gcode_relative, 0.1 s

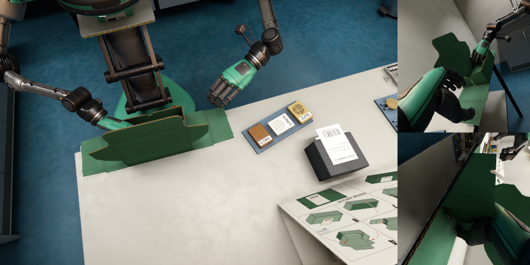R 552 -63 869, 78 -9 -62, 12 99 1, 0, tips 15 38 124, 20 51 125, 4 50 125, -13 48 122, -27 49 109. L 470 258 935, 13 -48 -87, -41 77 -48, 56, tips 15 -12 124, 21 -83 125, 4 -83 125, -13 -84 122, -27 -85 109. Base. Camera 844 94 1565, -39 10 -92, 29 96 -2

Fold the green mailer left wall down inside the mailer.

T2 G91 G1 X-0.2 Y3.7 Z-8.6 A-4.0 B-0.7 C0.6 S56.7
